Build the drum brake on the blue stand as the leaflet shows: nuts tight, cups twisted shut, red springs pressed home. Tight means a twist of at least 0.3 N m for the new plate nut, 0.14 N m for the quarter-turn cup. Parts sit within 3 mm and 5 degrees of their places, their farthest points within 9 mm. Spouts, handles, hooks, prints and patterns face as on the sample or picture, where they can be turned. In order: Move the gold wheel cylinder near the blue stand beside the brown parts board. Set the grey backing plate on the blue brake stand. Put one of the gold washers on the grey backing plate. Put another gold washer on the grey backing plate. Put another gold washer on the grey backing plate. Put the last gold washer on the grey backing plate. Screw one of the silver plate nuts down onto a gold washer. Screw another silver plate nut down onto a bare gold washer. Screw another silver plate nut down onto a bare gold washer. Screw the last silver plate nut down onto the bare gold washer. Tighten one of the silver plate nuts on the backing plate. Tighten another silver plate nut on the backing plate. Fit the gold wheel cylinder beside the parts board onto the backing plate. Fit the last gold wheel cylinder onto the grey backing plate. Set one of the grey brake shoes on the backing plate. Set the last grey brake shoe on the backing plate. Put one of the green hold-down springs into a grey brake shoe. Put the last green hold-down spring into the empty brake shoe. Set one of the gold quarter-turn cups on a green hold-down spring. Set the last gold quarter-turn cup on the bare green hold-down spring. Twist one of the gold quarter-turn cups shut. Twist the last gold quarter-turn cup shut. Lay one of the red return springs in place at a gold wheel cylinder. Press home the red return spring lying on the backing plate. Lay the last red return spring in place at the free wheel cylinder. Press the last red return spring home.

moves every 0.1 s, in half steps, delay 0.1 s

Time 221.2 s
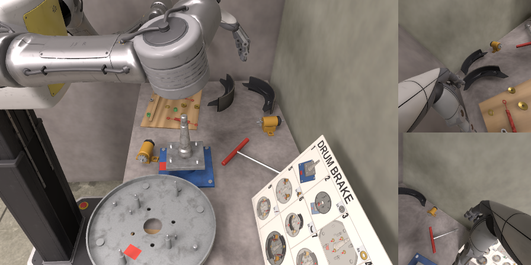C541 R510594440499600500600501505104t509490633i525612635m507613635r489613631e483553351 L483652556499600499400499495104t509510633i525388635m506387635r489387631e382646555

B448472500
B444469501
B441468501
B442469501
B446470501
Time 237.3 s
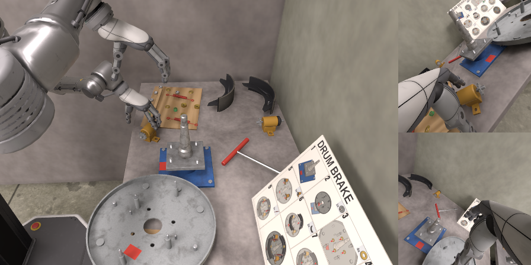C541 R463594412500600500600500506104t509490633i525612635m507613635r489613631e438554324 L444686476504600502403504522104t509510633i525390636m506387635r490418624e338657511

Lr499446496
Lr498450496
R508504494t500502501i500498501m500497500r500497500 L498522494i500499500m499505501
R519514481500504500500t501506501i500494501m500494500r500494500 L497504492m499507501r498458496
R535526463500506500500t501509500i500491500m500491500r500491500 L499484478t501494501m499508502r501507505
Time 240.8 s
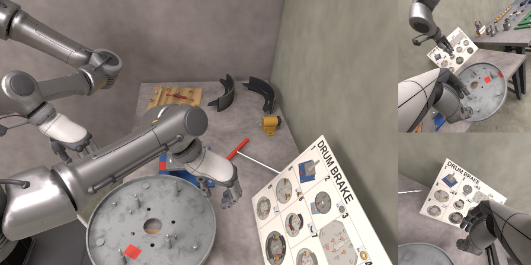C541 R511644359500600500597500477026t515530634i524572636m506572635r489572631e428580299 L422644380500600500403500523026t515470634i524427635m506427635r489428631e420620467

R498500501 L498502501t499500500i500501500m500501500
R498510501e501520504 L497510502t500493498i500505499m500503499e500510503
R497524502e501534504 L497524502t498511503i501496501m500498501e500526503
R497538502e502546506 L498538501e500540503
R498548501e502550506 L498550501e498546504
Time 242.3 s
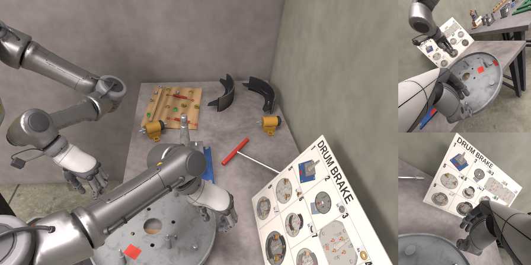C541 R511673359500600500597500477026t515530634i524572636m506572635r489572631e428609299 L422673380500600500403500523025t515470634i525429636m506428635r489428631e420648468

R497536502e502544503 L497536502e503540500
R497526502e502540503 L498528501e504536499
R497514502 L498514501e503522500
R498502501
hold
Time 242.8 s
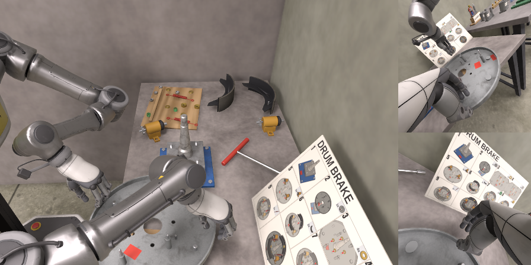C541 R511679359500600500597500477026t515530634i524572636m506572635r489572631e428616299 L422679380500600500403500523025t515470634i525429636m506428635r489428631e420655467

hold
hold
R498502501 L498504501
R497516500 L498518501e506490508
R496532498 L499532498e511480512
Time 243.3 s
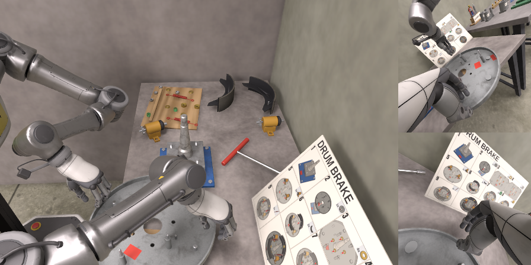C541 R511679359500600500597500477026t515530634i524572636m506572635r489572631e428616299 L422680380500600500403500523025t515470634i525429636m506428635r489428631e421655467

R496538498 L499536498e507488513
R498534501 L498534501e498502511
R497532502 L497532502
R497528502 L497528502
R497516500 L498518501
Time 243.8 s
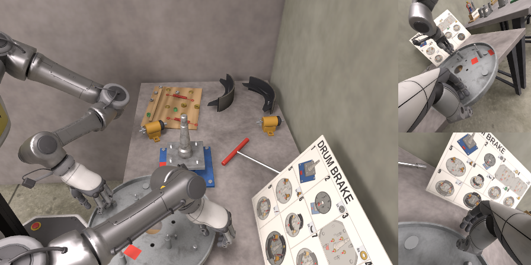C541 R510689358500600500597500477026t515530634i524572636m506572635r489572631e428621300 L422689379500600500403500523025t515470634i525429636m506428635r489428631e420655469

R498504501 L498506501
R498498501
Rt500502500i500497500m500499500r500498500 Lt500498500i500503500m500501500r500502500
Rt501505500i500493499m500495500r500495500 Lt501495500i500506500m500505500r500505500
Rt501505500r500495500 Li500506500r500505500
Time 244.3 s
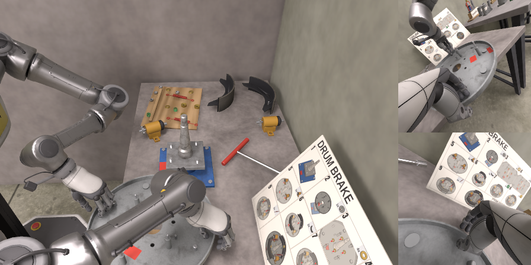C541 R511690358500600500597500477021t515532634i524569636m506570635r489570631e428621300 L422690379500600500403500523021t515468634i525432636m506430635r489430631e420655470

Rt501505500i500494500m500495500r500495500 Lt501496500i500506500m500505500r500505500
Rt501504500i500496500m500495500r500495500 Lt501496500i500506500m500505500r500505500
Rt501504500i500496500m500495500r500495500 Li500506499m500505500r500505500
Rt501504500i500495500m500495500r500495500 Lt501496500i500507499m500505500r500505500
Rt501504500i500495500m500495500r500495500 Lt501496500i500506500m500505500r500505500
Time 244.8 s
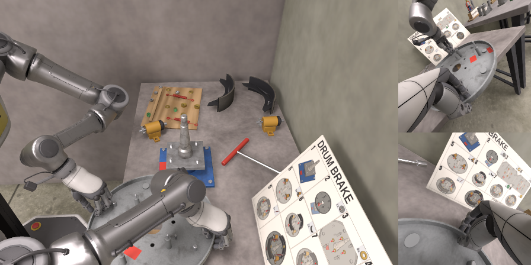C541 R511690358500600500597500477005t517540634i525560636m506561635r489561632e428621300 L422690379500600500403500523005t517461634i525441636m506439635r489438632e420655470

Rt501504500i500495500m500495500r500495500 Lt501496500i499500500m500505500r500501500
Rt501504500i500500499m500495500r500495500 Lt501496500i499499499m500505500
Rt501504500m500500499 Lt501493498i499508498m500502499r500503499
Rt501509497i499493498m500497498r500497499 Lt503474488i497519493m499507495r500505498
Rt503527487i497482493m499491495r500495498 Lt506459476i494527487m499512492r500508497
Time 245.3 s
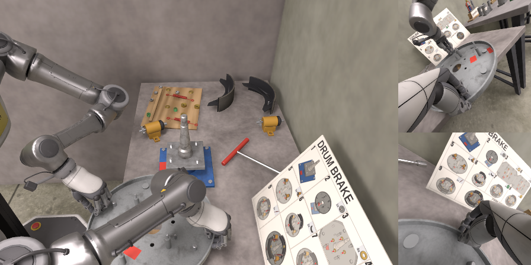C541 R511690358500600500597500477000t517543635i525559635m507559635r489557632e428621300 L422690379500600500403500523000t517458634i525443636m506442635r489440632e420655470

Rt506542474i495473487m499485492r500492496 Lt506455471i493529483m499514492r500508497
Rt507545470i494472485m499485492r500492496 Lt506455472i492529484
Rt507545471 Lt506456472
Rt506545471 Lt506456472
Rt506545471 Lt506456472r501508497
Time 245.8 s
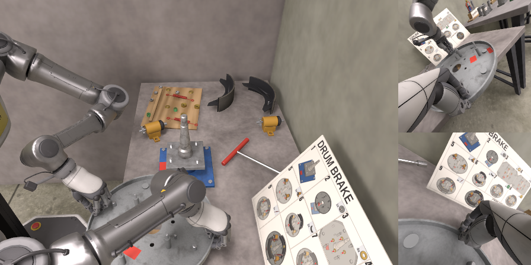C541 R511690358500600500597500478000t518544634i525556635m504557635r488556631e427621300 L422690379500600500403500523000t517457634i526444636m505443634r489441631e420655470

Rt506545471 Lt506456472i492529483
Rt506545471 Lt506456472
R496490498t506545471 L496490498t506456472i492530483e508486497
R494482492500504500500t506545471 L495484496500502500500t506455472e516472495
R488478474500512500500t506545471i494472484 L497480502500510500500t506455472e525456511
R483476456500522500500t506545471 L502478516499520498500t506455471e523452535
R478472449500530500500t506545471 L509474536499528498500t506455471m500513493
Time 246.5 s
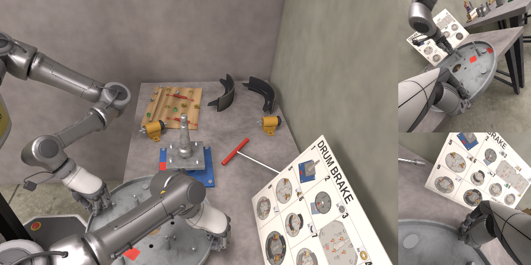C541 R509690353500600501595501470000t518544634i525556635m504557635r488556631e426620297 L423689380500600500405500530000t517457634i525444636m505443634r489441632e424649472

R474470450499536498500t506545471 L516472553500534500500t506455471
R470462452497538500500t506545471 L523466560500538500500t506455472e495466602
R468462452498540501500t505545471m501487493 L530466558500538500500t506455471e490464606
R465466451500540500500t505545471 L532470554499538498500t506454471e489452597
R460474452500540500500t505545471 L534474550499538498500t506454471e490442591
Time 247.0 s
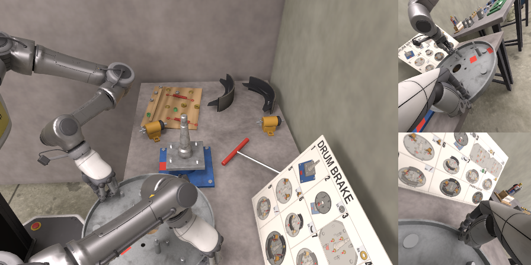C541 R502685340500600501581500441000t518544634i525556635m506557635r488556631e422617291 L429685393500600500419500559000t517458634i525445636m502444634r489442632e423640496

R457474455498540501500t505545471 L539476546500538500500t506454471m503513493e490436584
R453472460498540501500t505545471 L540474545500538500500t506454471e488432573
R451470464498540501500t505545471 L545472544500538500500t506454471e490426561
R448466466500540500500t505545471 L547466540500538500500t505454471i493530482m504514492e494420549
R445456468500540500500t505545471 L550456535500538500500t505454471e500404534
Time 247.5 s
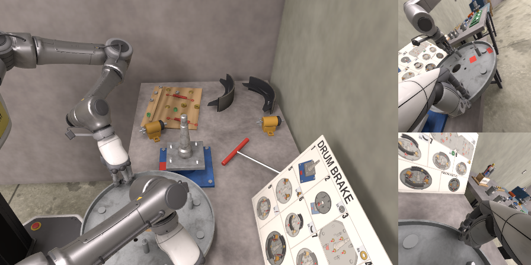C541 R491681329500600500556500417000t517544634i525556635m506557635r488556631e418615285 L440681404499600501445499583000t517458634i525445636m502444634r488442631e420624514

R444442471498538501500t505545471 L550442531499536498500t507454471i493528484m504512493r500507497e504394519
R450422479498534501500t505545471e497464492 L545422524499530498500t507454471e504388512
R461402487498528501500t505545471e502428496 L536402519499524498500t507455471i493529484m502513493e502378503
R476388495500516500500t505545471 L521390512499514498500t507455471r501508496
R488382501t507545470m500486492e505396511 L506384508t507455471
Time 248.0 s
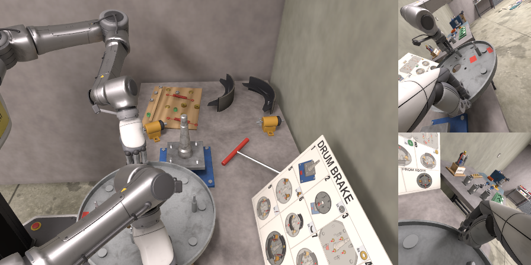C541 R481667323500600500534500406000t517544634i525556635m506557635r488555631e416602282 L451666409500600500467500594000t517458634i525444636m507444634r488441632e420597517

R496382505501502502500t507545470e503384518 L499384508t507455471
R501380512t507545470e502390523 L499386513t507454471
R506384528t507546471i494473485m496487493e511412536 L504392526t507455471
R510394545t507546470e519416550 L510400545t507455471
R518412566t507546471e529422568 L518416566t507455471
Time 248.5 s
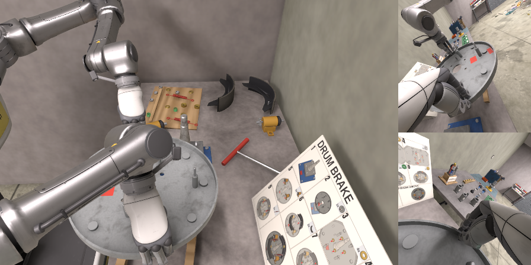C541 R482641327500600500533500405000t517544634i525556635m509557635r488555631e416577288 L452641412500600500468500595000t517458634i525444636m506444634r489441632e414579521

R523430582t507546471e537434582 L523434582t507455471
R527450594t507546470e544452591 L527456594t507455471
R526468597t507546470e546466598 L529472598t507455471
R529480598t507546470e546476600 L529482598t507455471r500507497
R528484596t507546470e545492599 L528488596t507454471
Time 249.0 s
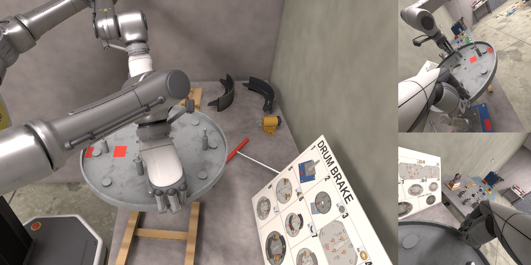C541 R489630348499600500533500405000t517544634i525556635m509557635r488555631e426565309 L460630434500600499468501595000t517458634i525444636m506444634r489441632e402576533

R528486596t507546470e542502598 L528488596t507455471
R525488596t507546470e540512599 L526488597t507454471
R526488597t507546470e535516603 L526488597t507455471
R525488596t507546470e532520605 L528490596503500500500t507455471
R526494590t507546470e526520607 L527494592t507455471
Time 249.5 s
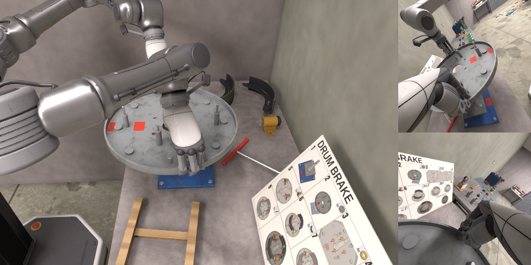C541 R497630374499600500533500405000t517544634i525556635m509557635r488555631e435567334 L468630460500600499468501595000t517458634i525444636m506444634r489441632e393579541

R523502582t507546470e521526601 L524502584t507454471
R515526558t507546470e517536574 L515524558t507455471
R505546531t507546470e515544541 L505546531t507455471
R499562506t507546470e515546521 L499560506t507454471
R496566495t507546470e513546511 L496564495t507454471
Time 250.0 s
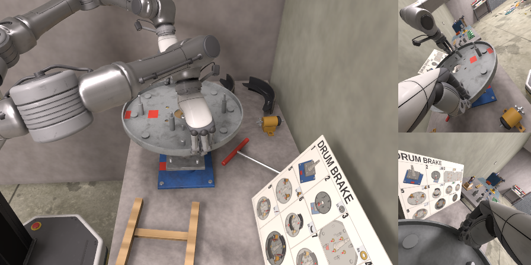C541 R503639391499600500533500406000t517544634i525556635m509557635r488555631e439576348 L473640476500600500468500595000t517458634i525444636m506444634r489441632e391584544

R495568494t507546470e512544513 L494566495t507454471
R493566497t507546470e511548512 L493568497t507454471
R493562497t507546470e511546515 L494564499t507455471
R493560497t507545470e508542514 L493562497t507455471
R494546495t507546470 L494546495t507455471
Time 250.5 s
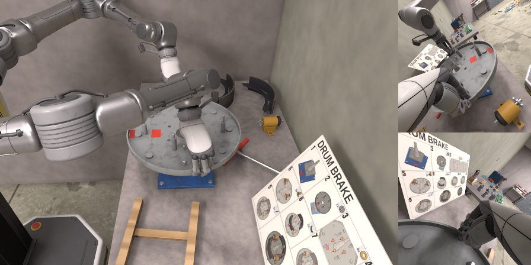C541 R503660390500600500533500406000t517544634i525556635m509557635r488555631e441586349 L473660476500600500468500595000t517458634i525444636m506444634r489441632e393593544

R494528495t507546470 L494530495t507454471
R494508495t507545471 L495508496t508454471
Rt507545470 Lt508454471
Rt507546470 Lt508455471
Rt507546471 Lt508455471
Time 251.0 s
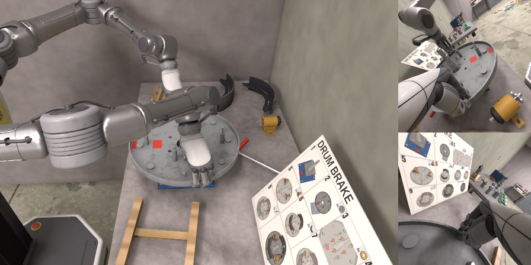C541 R503667390500600500533500405000t517544634i525556635m509557635r488555631e441589350 L473667476500600500468500595000t517458634i525444636m506444634r489441632e394596544

R496486498t507545471 Lt508454471
Rt507546470 Lt508454471
Rt507546470 Lt508454471
Rt507545470 Lt508454471
R494484495t507545470 L492486496t508454471
R493484493t507545470 L491484494t508454471
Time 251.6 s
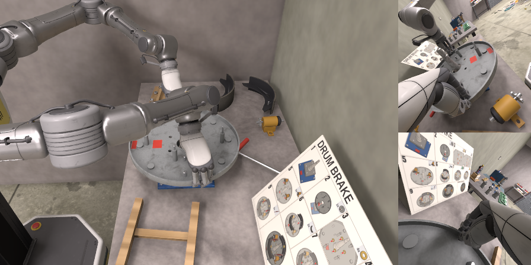C541 R503667390500600500533500406000t517544634i525556635m509557635r488555631e441589350 L473667476500600500468500595000t517458634i525444636m506444634r489441632e393596544

Rt507545471 Lt508455471
Rt507546471 L495484496t508455471
Rt507546471 Lt508455471
Rt507546471 Lt508455471
R495488496t507546471 L496490498t508454471
R496500498t507546471 L499500498t508454471
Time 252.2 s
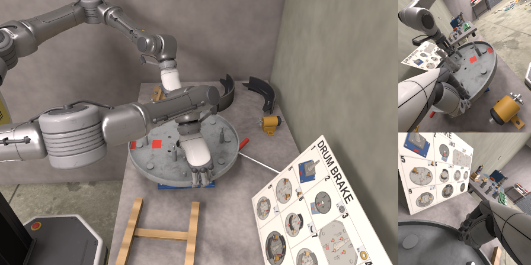C541 R502667390500600500533500406000t517544634i525556635m509557635r488555631e441589349 L473667475500600500468500595000t517458634i525444636m506444634r489441632e393595544

R498512497t507546471 L500512500t508454471
R499516498500502500500t507545470 L499516498t508455471
R498510497t507546470 L498512497t508455471
R495506496t507545471 L496506498t508454471
R493504497t507545471 L493504497t508454471
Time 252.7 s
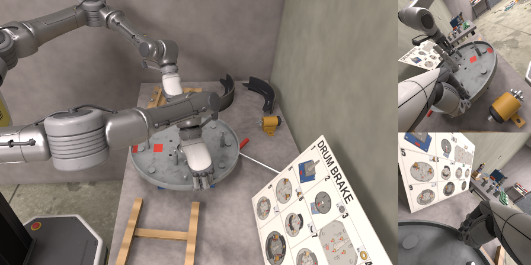C541 R503673390499600500532500405000t517544634i525556635m509557635r488555631e442593350 L474673476500600500468500595000t517458634i525444636m506444634r489441632e395599543

R495504496t507546471 L493504497t508454471
R495506496t507546471 L496504498t508454471
R495506496t507546471 L497506500t508455471
R495506496t507546471 L496506498t508455471e511504492
R495502496t507546471 L495502496t508455471
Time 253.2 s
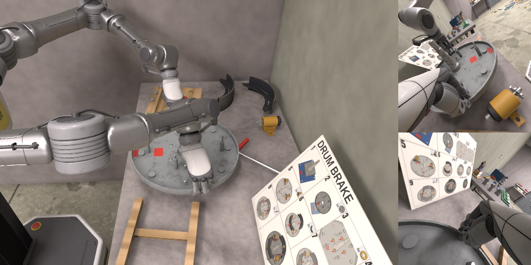C541 R503678390499600500532500405000t517544634i525556635m509557635r488555631e442596351 L474678476500600500468500595000t517458634i525444636m506444634r489441632e395601543

R495498496t507546471 L495498496t508454471
Rt507546471 Lt508454471
Rt507545471 Lt508454471
Rt507545471 Lt508454471
Rt507545471 Lt508454471
R496488498t507546471 L498488497t508454471
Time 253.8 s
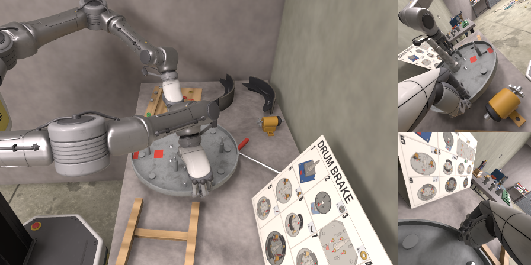C541 R503679390500600500532500405000t517544634i525556635m509557635r488555631e442597352 L474679476500600500468500595000t517458634i525444636m506444634r489441632e396601543

Rt507546471 Lt508454471
Rt507545471 Lt508454471
Rt507545471 Lt508454471
R495486496t507545471 L496486498t508454471
Rt507545471 Lt508454471
Rt507546471 Lt508454471
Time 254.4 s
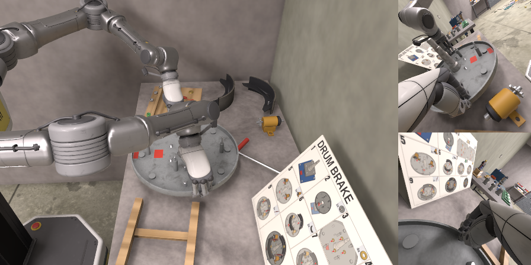C541 R503679390499600500532500405000t517544634i525556635m509557635r488555631e442597351 L474679476500600500468500595000t517458634i525444636m506444634r489441632e396601543

Rt507546471 Lt508454471r499507497
Rt507546471 Lt509454471
Rt507546471 Lt509454471
Rt507546471 Lt509454471r501506498
Rt507546471 Lt509454471i493529483
Rt507546471 Lt509454471
R495496496t503526489i497486494m498493497r500497499 L495496496t504474489i496516493m500507497r500503499
Rt500501500i500499500m500499500r500499500 Lt500501500i501500500m500501500r499500500
Rt500499500i500501500m500501500r500501500 Li501499500m500499500r499499500
L496496498
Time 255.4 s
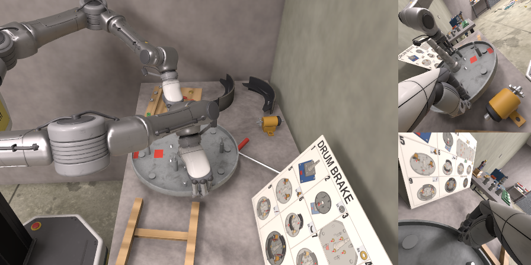C541 R502678389500600500532500405000t517541635i525557636m509558636r488556632e442597351 L474678475500600500468500595001t517461634i525443636m507443635r488440632e396601543

Rt500501499i500501499m500501499r500501500 Lt500499499i500499499m500499499r500499500
Rt500500499r500502500 Li500499500m500499500r500498500
Rt500497499i500505500m501505500r500505500 Lt500503500i500495500m500495500r500495500
Rt499493499i500509500m499508500r500510500 Lt499507500i500489500m500491501r500493499
Rt498490500i500511500m499510500r500511500 Lt498510500i500488499m500489500r501491499
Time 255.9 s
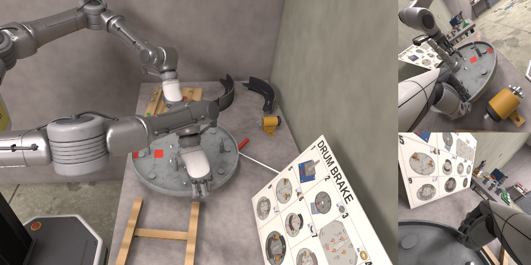C541 R502678389500600500532500405009t517538633i525563635m509563635r488562631e442597351 L473678475500600500468500595010t516464634i525437636m507437635r488435632e396601543

Ri500508500m498508500r500509500 Lt499506500m500492500
Rt499496501r500505500 Li500497500m500496500
hold
hold
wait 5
R497488500 L497488500
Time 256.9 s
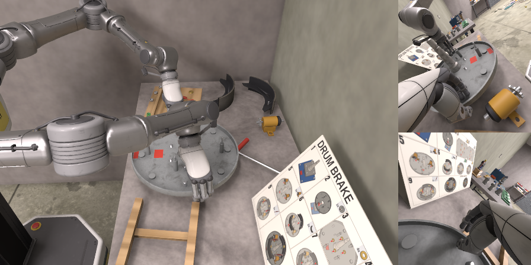C541 R502678389500600500532500405025t515530634i525570635m507571635r488571631e442597351 L473678475500600500468500595024t515470634i525429636m507430635r489429631e396601543

R499470498 L497472500
R499444498t500497499i500504500m500504500r500504500 L499448498t499503500i500496500m500496500r500496500
R498416497t499494499i500507500m500507500r500507500 L498424497t499507500i500493500m500492500r500493500
R499394498t498491500i500510500m500510500r500510500 L496418498t498510500i500490500m500490500r500490500
R498386497t498490500i500509500m500509500r500510500 L498430497t498509500i500491500m500491500r500491500
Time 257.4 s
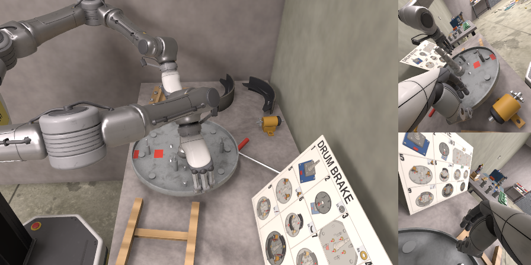C541 R503663389500600500532500405037t514524634i525577635m507578635r488578631e441587349 L473665476500600500468500595037t514476634i525422636m507422635r489422631e394595544

R497386500i500506500 L499458498t499506500e504482495
R499388498 L499480498
R499388498t500499500
R498392497
R496408498
